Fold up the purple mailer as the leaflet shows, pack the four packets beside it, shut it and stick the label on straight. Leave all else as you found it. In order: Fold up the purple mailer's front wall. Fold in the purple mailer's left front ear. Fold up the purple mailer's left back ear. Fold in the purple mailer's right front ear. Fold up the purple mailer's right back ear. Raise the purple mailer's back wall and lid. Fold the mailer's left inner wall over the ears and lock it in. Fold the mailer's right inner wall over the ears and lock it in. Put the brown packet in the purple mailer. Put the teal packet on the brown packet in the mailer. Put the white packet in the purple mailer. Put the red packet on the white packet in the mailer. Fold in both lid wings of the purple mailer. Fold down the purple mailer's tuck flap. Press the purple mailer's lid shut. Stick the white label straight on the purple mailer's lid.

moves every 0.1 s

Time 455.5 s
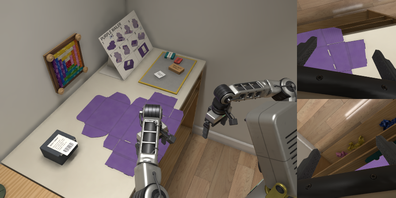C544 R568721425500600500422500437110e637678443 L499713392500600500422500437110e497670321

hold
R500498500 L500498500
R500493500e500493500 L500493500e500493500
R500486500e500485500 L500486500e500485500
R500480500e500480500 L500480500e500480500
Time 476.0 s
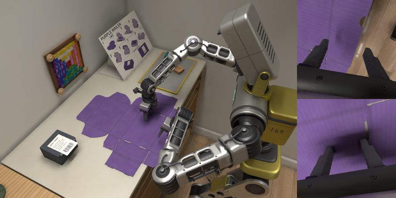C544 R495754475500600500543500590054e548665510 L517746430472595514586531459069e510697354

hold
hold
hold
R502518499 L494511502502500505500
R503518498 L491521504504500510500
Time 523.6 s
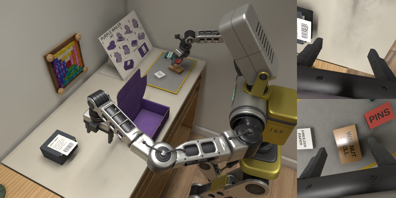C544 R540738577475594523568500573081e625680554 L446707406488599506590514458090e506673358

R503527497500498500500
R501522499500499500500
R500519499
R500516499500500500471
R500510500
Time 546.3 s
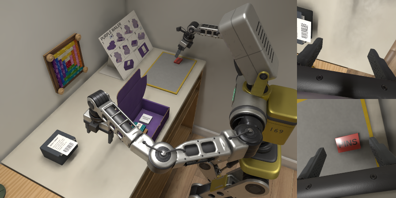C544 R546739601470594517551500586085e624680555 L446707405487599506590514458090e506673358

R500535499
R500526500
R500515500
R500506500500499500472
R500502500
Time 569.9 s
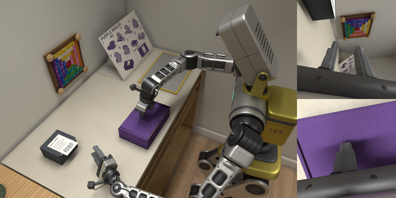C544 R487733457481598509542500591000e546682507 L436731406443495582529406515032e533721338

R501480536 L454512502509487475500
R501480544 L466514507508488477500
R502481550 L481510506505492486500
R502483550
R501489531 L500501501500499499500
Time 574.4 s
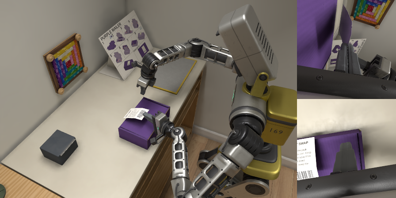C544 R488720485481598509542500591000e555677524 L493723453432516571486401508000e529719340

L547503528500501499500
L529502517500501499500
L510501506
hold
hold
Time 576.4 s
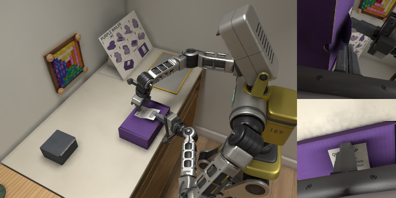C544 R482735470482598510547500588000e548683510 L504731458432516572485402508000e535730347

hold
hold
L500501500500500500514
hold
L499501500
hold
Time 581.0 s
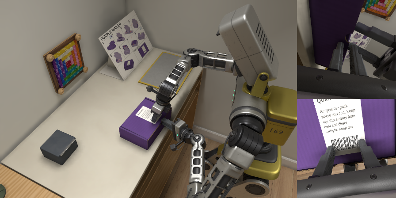C544 R505736458480597511548500588047e550686515 L513737453433517572484402508014e542731342

R505476503498500498512 L497492482500500499508
R507466516498500499500 L495489475499502498500
R515470529499500497518 L489487470498503496510
R521476540499500496500 L482484467498504494500e490449461
R525480546498500496517 L478483465497505493526
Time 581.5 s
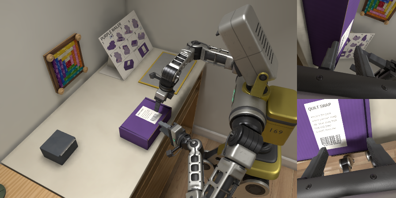C544 R511722469485598509548500588076e557680525 L508731439437522574479403511032e539715326

R526482550498500496500 L473483463497506493500
R526483549498500496517 L470482463497506493527
R522486539498500497500 L473484468497504494500
R516489530499500497500 L479487476497503495500
R513490526500500497500 L481490479498503495500
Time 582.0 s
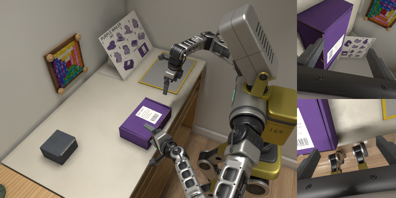C544 R524714492490599505547501588110e574677542 L494722421447534578469407519084e543686311

R512492523499500498500 L482491480498503495526
R508495513e515486509 L486492484499502496500e505489497
L489493488499502497500e506491497
L490495488499502498500
R499501500 L491495489499502498500
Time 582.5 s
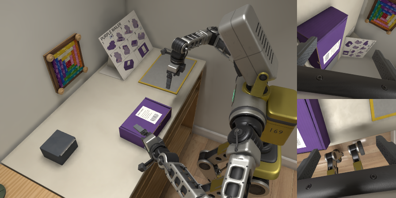C544 R527711498492600504547501588110e581673546 L487717413453539579464409523110e547678308

L491496490499501498500
L491495490499501498500
L491495490499502498500
L493495492499502498500
L497497496
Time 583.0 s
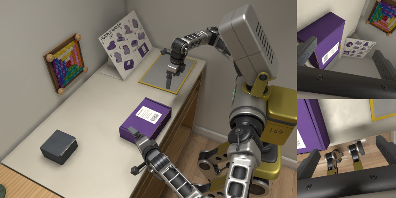C544 R527711498492600504547500588110e581673546 L482714407456542580461411525110e549676308

hold
hold
hold
hold
hold
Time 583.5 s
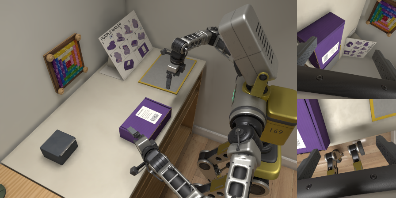C544 R527711498492600504547500588110e581673546 L482714407457542580461412526110e549676308

hold
hold
hold
hold
hold
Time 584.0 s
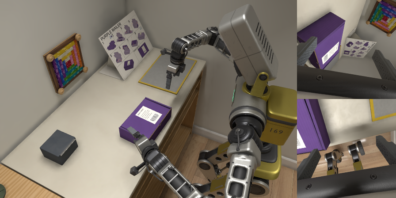C544 R527711498492600504547500588110e581673546 L482714407457542580461412526110e549676308

done
